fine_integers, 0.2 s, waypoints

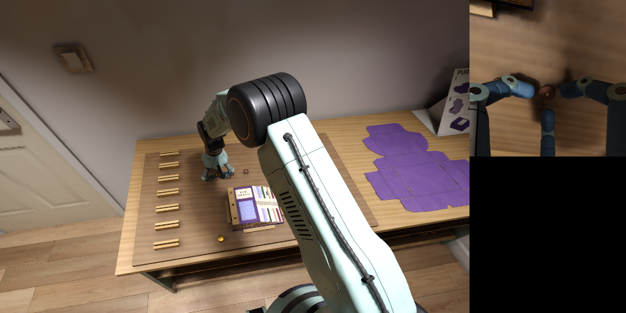R 538 198 32, 0 1 -100, 33 94 0, 35, tips 0 -26 132, 22 12 133, -22 13 132. Base. Head -9 52. Camera 43 199 765, 61 -9 -78, -15 -99 0
53822,19795,3184,-5242,-30951,-73,3477,0,-2577,13246,2176,1235,13262,-2198,1265,13248,0,0,0,-1489,9002

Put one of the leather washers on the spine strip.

53822,19795,1784,-5448,-30932,47,3472,0,-2570,13246,2087,1259,13187,-2062,1251,13203,-22,-20,2,-1492,9002
